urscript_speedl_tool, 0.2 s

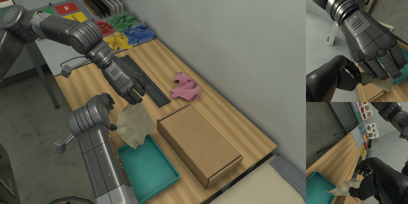R -136 583 431, 36 89 27, -55 -3 83, 47, tips 15 16 124, 21 78 125, 4 78 125, -13 78 122, -28 80 109. L -60 538 482, 38 90 21, -53 3 85, 0, tips 16 -44 122, 20 -58 126, 4 -57 125, -13 -52 122, -28 -53 109. Base. Camera 841, 0 76 65, 100 0 0

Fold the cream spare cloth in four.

speedl(in_tool([0.019, 0.034, 0.046, 0.05, -0.12, 0.05]), a=5) # right
rq_move(125) # right
set_thumb([0.000, 0.000, 0.000]) # right
set_index([0.000, 0.000, 0.000]) # right
set_middle([0.000, 0.005, 0.000]) # right
set_ring([0.000, 0.000, 0.000]) # right
set_little([0.000, 0.000, 0.000]) # right
speedl(in_tool([-0.071, 0.046, 0.029, 0.00, 0.00, 0.00]), a=5) # left
rq_move(255) # left
set_thumb([0.000, 0.000, 0.000]) # left
set_index([0.000, 0.000, 0.000]) # left
set_middle([0.000, 0.000, 0.000]) # left
set_ring([0.000, 0.000, 0.000]) # left
set_little([0.000, 0.000, 0.000]) # left
set_base([0.000, 0.000, 0.00])
